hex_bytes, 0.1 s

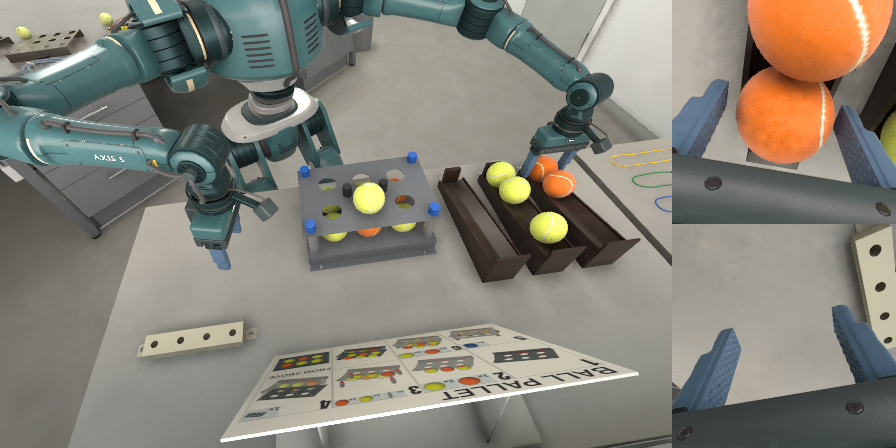R -219 465 326, -14 99 0, -4 0 -100, 70. L 496 579 610, 0 100 0, -99 0 -13, 80. Base. Camera 626, -4 79 62, 100 6 0

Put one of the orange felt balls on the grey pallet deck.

8008008008008008005D5800800800800800800800800800800
